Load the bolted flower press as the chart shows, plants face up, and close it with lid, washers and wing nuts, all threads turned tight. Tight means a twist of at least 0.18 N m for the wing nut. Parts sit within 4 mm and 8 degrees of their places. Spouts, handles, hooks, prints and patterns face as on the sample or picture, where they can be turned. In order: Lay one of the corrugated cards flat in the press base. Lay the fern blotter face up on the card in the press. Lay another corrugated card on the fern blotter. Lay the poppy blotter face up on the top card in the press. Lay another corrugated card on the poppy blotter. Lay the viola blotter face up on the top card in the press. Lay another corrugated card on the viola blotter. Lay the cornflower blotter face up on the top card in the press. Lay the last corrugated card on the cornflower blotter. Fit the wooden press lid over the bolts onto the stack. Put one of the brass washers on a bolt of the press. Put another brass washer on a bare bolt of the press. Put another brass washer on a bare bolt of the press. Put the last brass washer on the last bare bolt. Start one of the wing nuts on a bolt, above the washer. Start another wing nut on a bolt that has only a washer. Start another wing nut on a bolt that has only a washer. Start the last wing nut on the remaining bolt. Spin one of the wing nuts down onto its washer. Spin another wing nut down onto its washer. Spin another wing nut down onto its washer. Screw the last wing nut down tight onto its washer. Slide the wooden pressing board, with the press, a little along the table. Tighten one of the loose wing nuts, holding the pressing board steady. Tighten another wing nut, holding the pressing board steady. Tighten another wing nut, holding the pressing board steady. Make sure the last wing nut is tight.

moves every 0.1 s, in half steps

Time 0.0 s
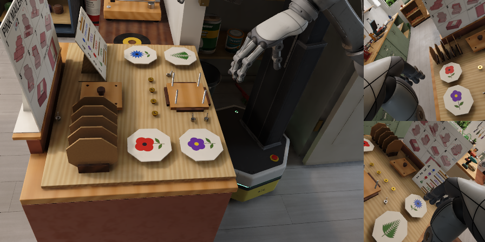C543 R529616535500600500409500458104t509490633i525612635m507613635r489613631e574630599 L559604413500600500591500542104t509510633i525388635m506387635r489387631e651604440

R503498503 L503498503
B500502499
B501506497
R501500502 L501498502 B502512495
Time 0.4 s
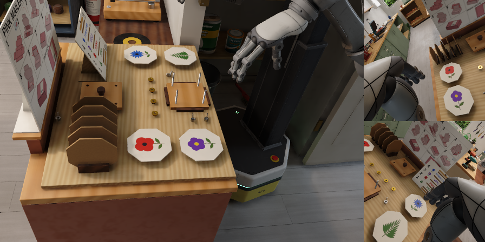C543 R530616535500600500409500459104t509490633i525612635m507613635r489613631e575630598 L559603413500600500591500542104t509510633i525388635m506387635r489387631e651604439

B502519492
B503526489
R503498497 B504532487
B505537485
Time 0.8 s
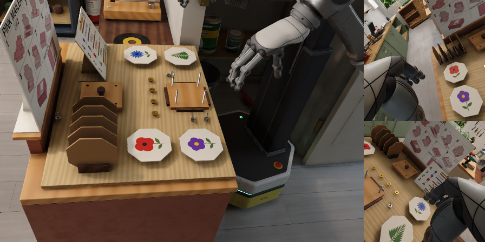C543 R532616526500600500408500462104t509490633i525612635m507613635r489613631e579630589 L557604403500600500592500538104t509510633i525388635m506387635r489387631e650604428

B505541483
B506546480
B507551478
B507555477
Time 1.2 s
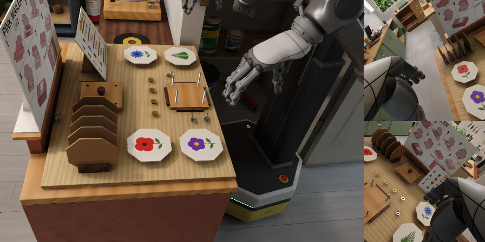C543 R535616514500600500406500467104t509490633i525612635m507613635r489613631e586630573 L554603390500600500594500533104t509510633i525388635m506387635r489387631e648604408

B507558476
B508560475
B509562474
B509563473
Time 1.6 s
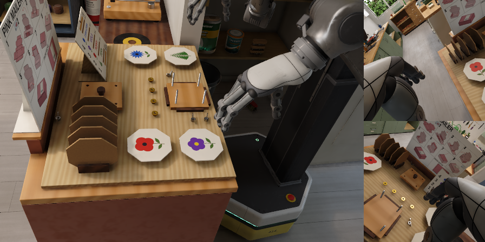C543 R540616493500600500403500475104t509490633i525612635m507613635r489613631e594630551 L547604368500600500597500525104t509510633i525388635m506387635r489387631e643604382

B509565472
B509565473
B508563474
B508563474
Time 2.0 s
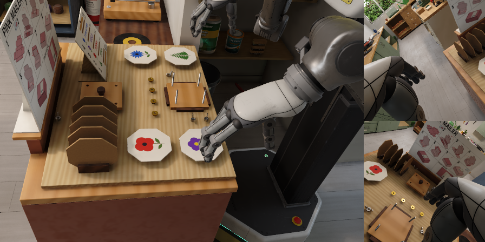C543 R542616473500600500401500483104t509490633i525612635m507613635r489613631e601630527 L539604348500600500599500517104t509510633i525388635m506387635r489387631e635604354

B508561474
B508558475
B508555476
B507552478
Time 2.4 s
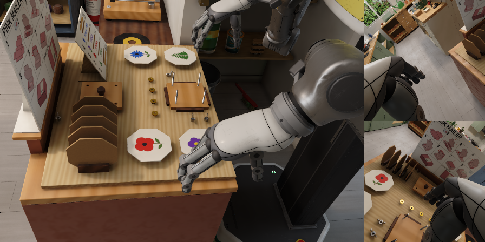C543 R542616458500600500401500490104t509490633i525612635m507613635r489613631e605630504 L531604333500600500599500511104t509510633i525388635m506387635r489387631e626604329

B506547480
B506543482
B505538484
B504532486
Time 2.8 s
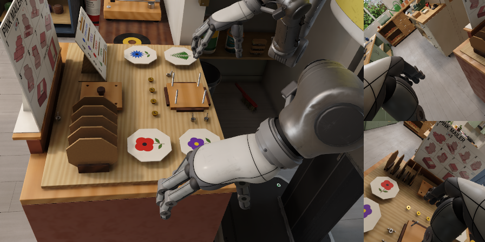C543 R541616443500600500400500496104t509490633i525612635m507613635r489613631e607630487 L523604319500600500600500505104t509510633i525388635m506387635r489387631e618604311

B503526489
B502521492
B502515494
B501508496
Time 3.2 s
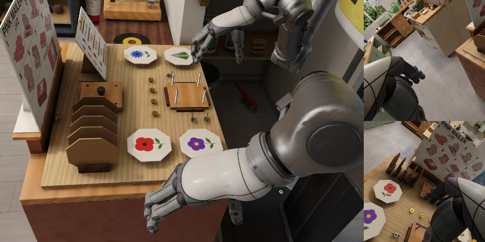C543 R541616437500600500400500498104t509490633i525612635m507613635r489613631e608630479 L519604314500600500600500502104t509510633i525388635m506387635r489387631e614604302

hold
hold
hold
hold
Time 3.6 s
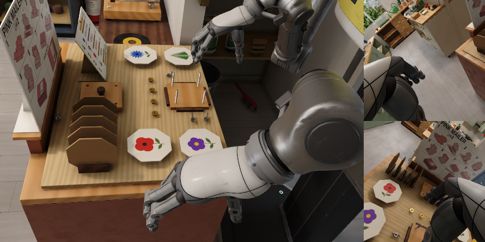C543 R541616438500600500400500498104t509490633i525612635m507613635r489613631e608630478 L519603315500600500600500502104t509510633i525388635m506387635r489387631e614604302

hold
hold
hold
hold
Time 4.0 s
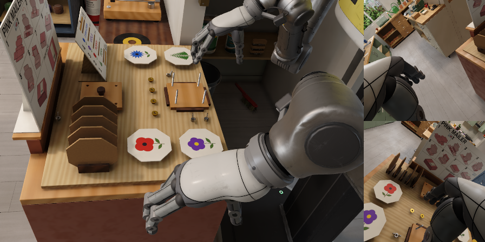C543 R541616437500600500400500498104t509490633i525612635m507613635r489613631e608630478 L519604314500600500600500502104t509510633i525388635m506387635r489387631e614604302

hold
R503506503e499508498 L503504503e498508501
R503520500e499522498 L501520502e498522501
R503536500e499536498 L503536500e500536500
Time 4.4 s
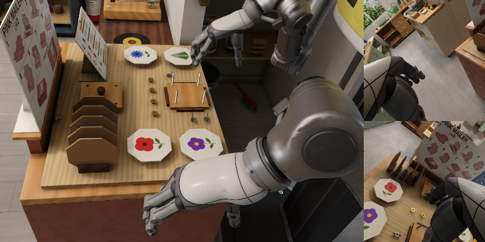C543 R541619437500600500400500498104t509490633i525612635m507613635r489613631e608632478 L519607314500600500600500502104t509510633i525388635m506387635r489387631e614606302

R501546502e501542502 L503546500e503544500
R501552502e507544505 L503550503e504546502
R503544503e503542503 L503544503e501542502
R503540503e499540498 L503538503e498540501
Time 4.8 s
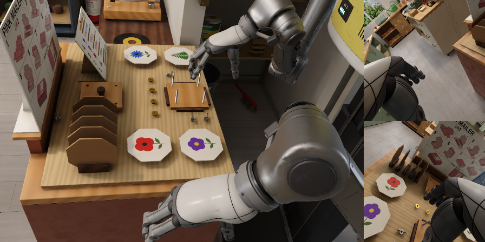C543 R541630438500600500400500498104t509490633i525612635m507613635r489613631e609641479 L519618314500600500600500502104t509510633i525388635m506387635r489387631e615616302

R501538502e496540498 L501536502e497540500
R501538502e496540498 L501536502e497540500
R503538503e496540498 L501536502e497540500
R503530503e492540494 L503530503e495538497
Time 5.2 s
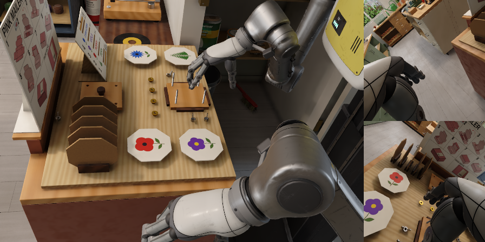C543 R541639438500600500400500498104t509490633i525612635m507613635r489613631e609650479 L519626314500600500600500502104t509510633i525388635m506387635r489387631e615625302

R503516503e488528492 L503514503e492526496
hold
hold
hold
